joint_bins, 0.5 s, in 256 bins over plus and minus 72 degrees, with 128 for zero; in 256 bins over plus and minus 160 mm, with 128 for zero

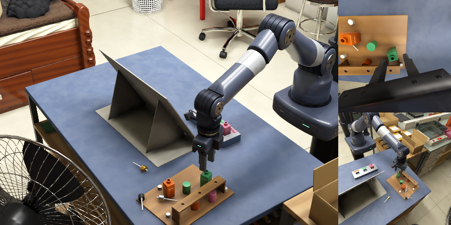R joints -8 60 45 0 76 78, 669 91 100, -1 0 -100, -94 -35 1, 42. Torso joints 432. Base. Camera 1508 997 1150, -50 -65 -57, -79 61 -1

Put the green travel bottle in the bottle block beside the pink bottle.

128 130 125 128 128 131 98 128 128 128 128
